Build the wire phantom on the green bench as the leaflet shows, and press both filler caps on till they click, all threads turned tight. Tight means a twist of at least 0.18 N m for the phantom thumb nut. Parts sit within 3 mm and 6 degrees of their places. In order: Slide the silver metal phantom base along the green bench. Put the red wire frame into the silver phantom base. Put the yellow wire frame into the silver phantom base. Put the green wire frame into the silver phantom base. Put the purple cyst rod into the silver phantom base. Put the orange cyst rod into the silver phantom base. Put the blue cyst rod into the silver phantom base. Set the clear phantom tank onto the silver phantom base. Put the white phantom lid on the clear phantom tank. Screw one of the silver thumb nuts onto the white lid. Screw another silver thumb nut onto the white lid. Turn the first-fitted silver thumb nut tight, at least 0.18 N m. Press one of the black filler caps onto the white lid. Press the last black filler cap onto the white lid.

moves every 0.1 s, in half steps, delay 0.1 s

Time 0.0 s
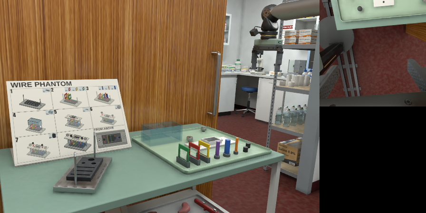C511 R615517550500600500446500584110e670462479

hold
B504500500
B515500500
B529500500
B542500499
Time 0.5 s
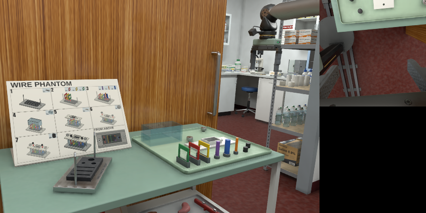C511 R610517547500600500446500584110e665462476

B552500499
B557500499
B558500500
B555500500
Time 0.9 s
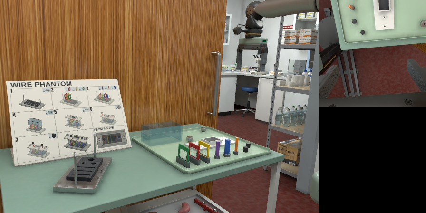C511 R592517536500600500447500584110e650462466

B548501499
B538501499
B525499500
B511499500
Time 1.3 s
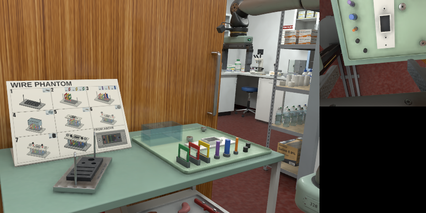C511 R574517525500600500447500585110e629462453

hold
hold
hold
hold
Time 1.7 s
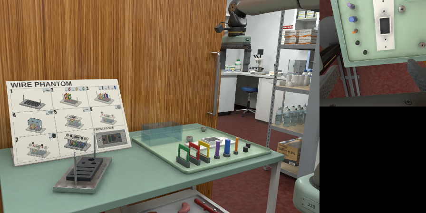C511 R574517525500600500447500585110e629462453

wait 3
R496500498 B500500498
R493500495500498500500 B500500496
R493500493500496500500 B500500494
R491500490500496500500 B500500491
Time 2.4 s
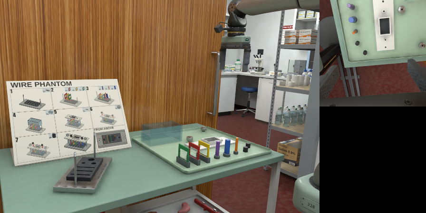C511 R574517525500600500447500585110e629462453

R488500489500496500500 B500500489
R485500486500494500500 B500500487
R483500483500494500500 B500500485
R481500482500494500500 B500500483
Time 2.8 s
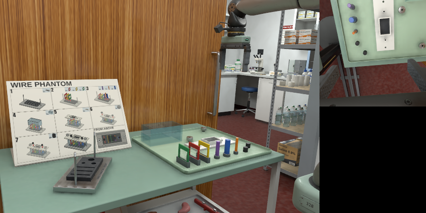C511 R573517524500600500446500584110e629461453

R480500480500492500500 B500500482
R480500478500492500500 B500500480
R479500476500492500500 B500500479
R477500477500492500500 B500500479
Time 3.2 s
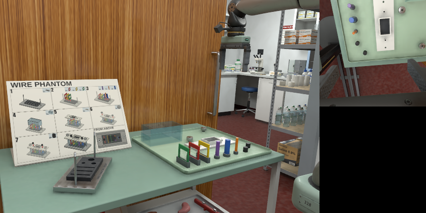C511 R574517524500600500446500584110e630461453

R474500477500490500500 B500500478
R475500475500490500500 B500500477
R475500475500490500500 B500500477
R476500476500490500500 B500500477
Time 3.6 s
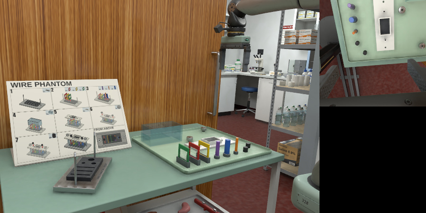C511 R573517524500600500446500584110e630461453

R476500476499492501500 B500500478
R476500476499492501500 B500500478
R476500476500492500500 B500500479
R479500479500492500500 B500500480
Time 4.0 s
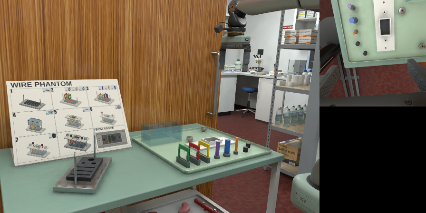C511 R573517524500600500446500584110e630461454

R480500480500492500500 B500500481
R481500482500492500500 B500500483
R483500483500494500500 B500500484
R487500485500494500500 B500500486
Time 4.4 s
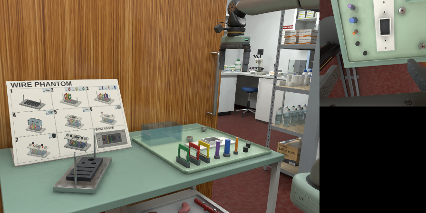C511 R573517524500600500446500584110e630461454

R488500487 B500500488
R488500489500496500500 B500500490
R491500492 B500500493
R495500494500498500500 B500500495
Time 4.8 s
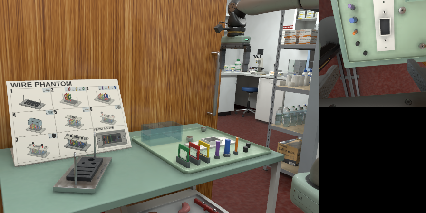C511 R573517524500600500446500584110e630461454

hold
hold
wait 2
R500502500
Re500488500
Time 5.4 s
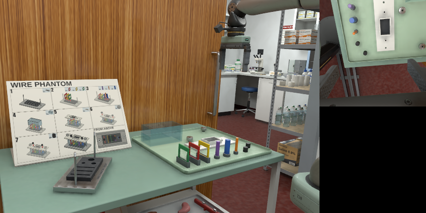C511 R573517524500600500446500584110e630461454

Re500478500
Re500472500
Re500470500
Re500466500
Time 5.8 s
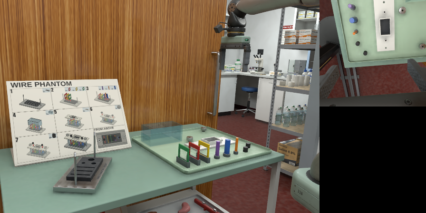C511 R573517524500600500446500584110e630457454

Re499464501
Re497462503
Re497462503
Re497462503
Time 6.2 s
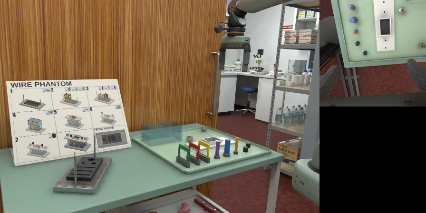C511 R573517524500600500446500584110e630447454

Re497462505
Re497462505
Re494462505
Re496468504
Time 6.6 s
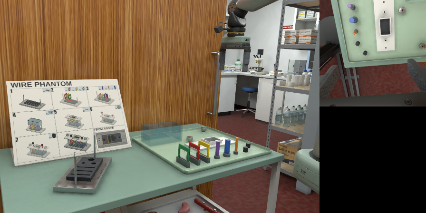C511 R573517524500600500446500584110e629441455

Re496474504
R500498500e497480503
Re499486501
R500498500
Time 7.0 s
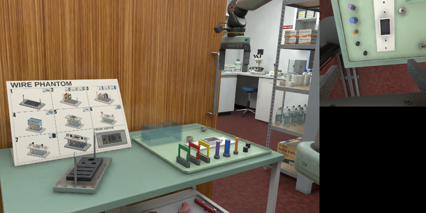C511 R573517524500600500446500584110e628434456

hold
hold
hold
R496500498
R492502497
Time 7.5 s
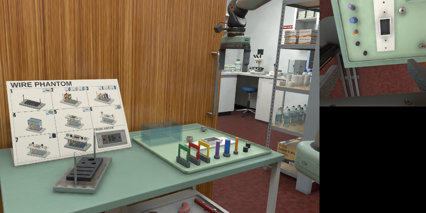C511 R573517524500600500446500584110e628434456

R485506492499502501500
R477508486500504503500
R470510481500504503500
R463512480500504503500
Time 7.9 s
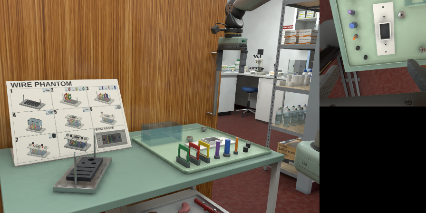C511 R568519521498600500448499585110e627434457

R456516478500506503500
R451518472498506504500
R445520469498506504500
R440522465498508504500
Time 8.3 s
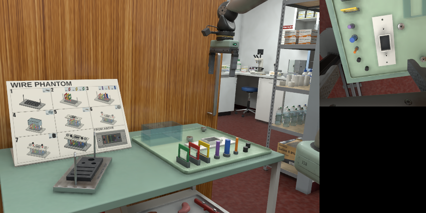C511 R559522516496600499451499587110e624434458

R434522462498508507500
R430522461498508507500
R426526459498510507500
R422528457498510507500
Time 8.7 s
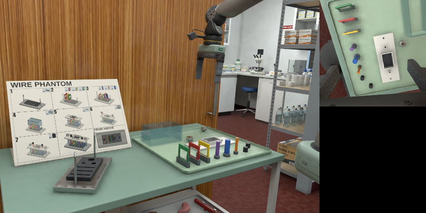C511 R544527507492600498457498590110e618436460

R420528456498510507500
R419528454498510507500
R415528453498510507500
R413530451498510507500
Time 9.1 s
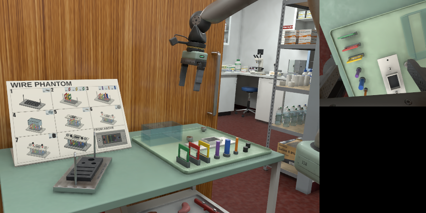C511 R526534497487599498465498594110e609439462

R413530451500510508500
R412530453498512510500
R411530451497512508500
R411532451498510507500
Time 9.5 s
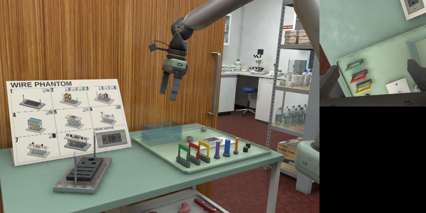C511 R503541485481598497474498597110e593446462

R412532450500510508500
R413530451498512510500e444536494
R415528453497512508500e444538494
R417528456498510507500
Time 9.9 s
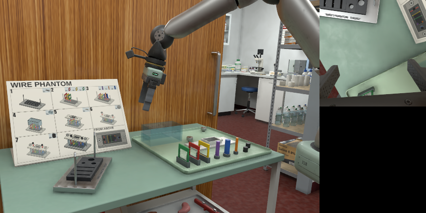C511 R484548474475597498483498599110e580454460

R419528454500510508500
R422528457500510508500
R424526460498508507500
R427524461498508507500
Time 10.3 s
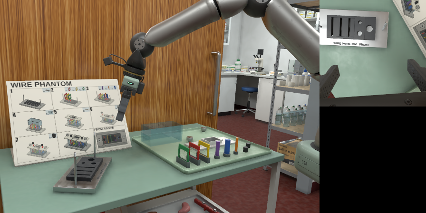C511 R468554465471596499490498599110e570462456

R433524464498508507500
R437522465500508506500
R442520468500508506500
R446518470500506506500
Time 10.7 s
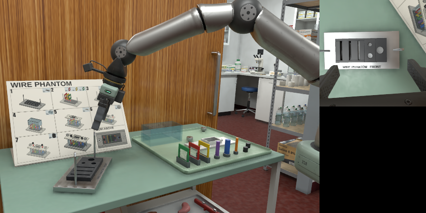C511 R453559456467594500496499600110e560474452

R453516475500506506500
R459514478498506504500
R466512483498504504500
R471512486
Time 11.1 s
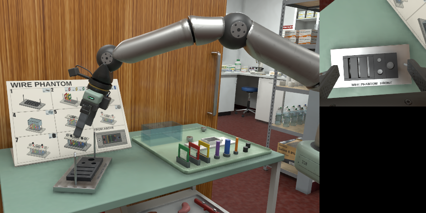C511 R443563450464593501501500600110e552487447

R477520489500502503500
R481530493
R482542498
R483554499
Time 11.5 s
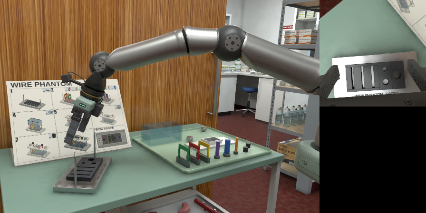C511 R438568449463593501502500600110e549494446

R484558501
R484554501
R489542502
R493530501
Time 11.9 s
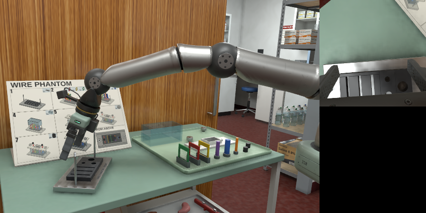C511 R435580449463593501502500600110e546506446

R496514501
hold
hold
hold
hold
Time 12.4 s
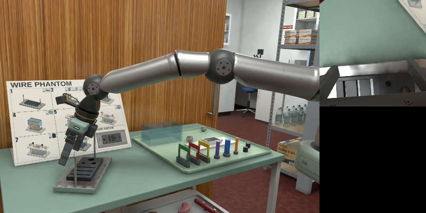C511 R434583449463593501502500600110e545510446

R500508500
R499518499
R499530499
R500534500500502500500
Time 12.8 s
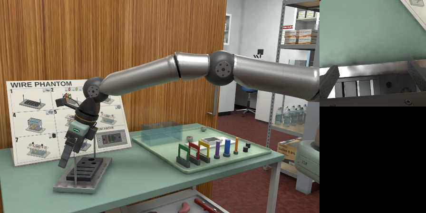C511 R434586449463593501502500600110e545511446

R500530500
R500520500
R504512499
R510504499
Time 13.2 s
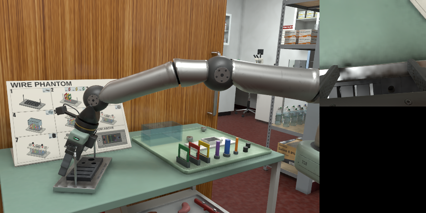C511 R435592449463593501503500600110e544514446

R513500499
R514502501
R521506500
R530508500
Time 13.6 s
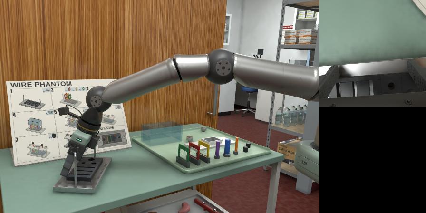C511 R436591449461592501503500600110e545508446

R540510499
R547512498
R550514499
R550514499
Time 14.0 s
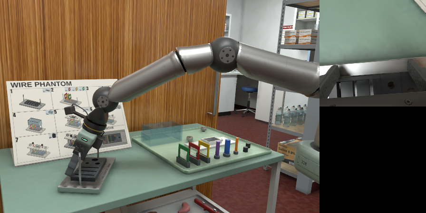C511 R440591449459591501502500600109e547502446

R543514500
R541514498
R538514498
R531514499
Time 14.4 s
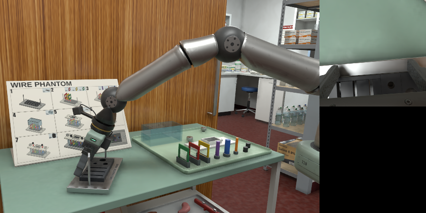C511 R446591448460592501503500600109e549494446

R524514500
R521514500
hold
hold
R507508499
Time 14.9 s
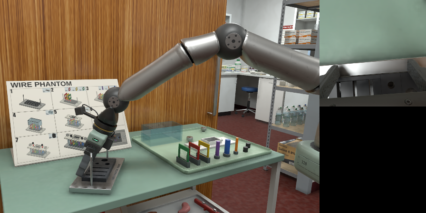C511 R447591448459591501503500600109e550493445

R497500500
R494480500
R497458500
R504444499
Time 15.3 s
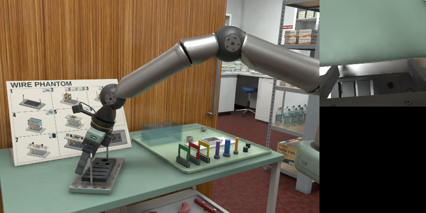C511 R446588448462593501503500600110e549494446

R510440499499500496500
R526448499499500487500
R543460500500500482500
R557462500499500474500
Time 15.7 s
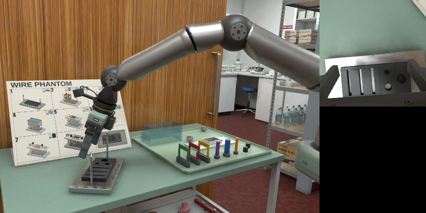C511 R450576448468595501503500600110e552487446

R567456499499500469500
R568456498500500467500
R564458499500500470500
R548468500498500477500
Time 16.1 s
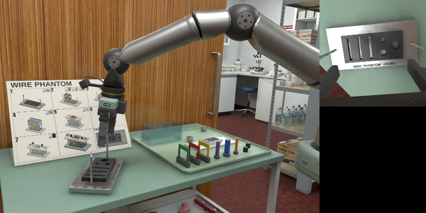C511 R465567448490599501503500600110e556480445

R534478499498498483478
R516492499499496490500
R501500501500492497500
R496506501501482499500
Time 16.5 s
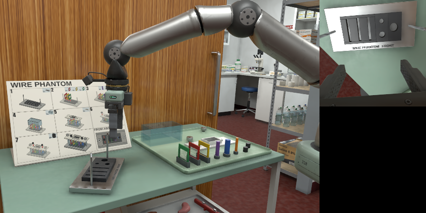C511 R471562448500600500500500600088e557477446

R493508501500474500500
R492510500500468500500
R489512499500462500500
R486512499500456500500
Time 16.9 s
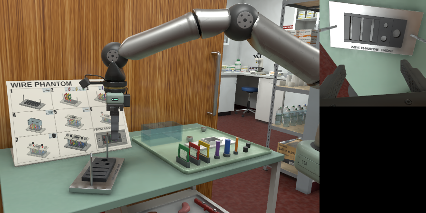C511 R469564448500600500479500598088e556479447

R487514501500452500500
R486516502500448500500
R484516501500446500500
R484516501500446500500
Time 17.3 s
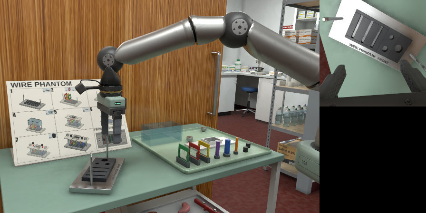C511 R465568448500600500439500579088e553486450

R486516499500444500500
R484516501500444500500
R484516501500448500500
R486514499499450501500
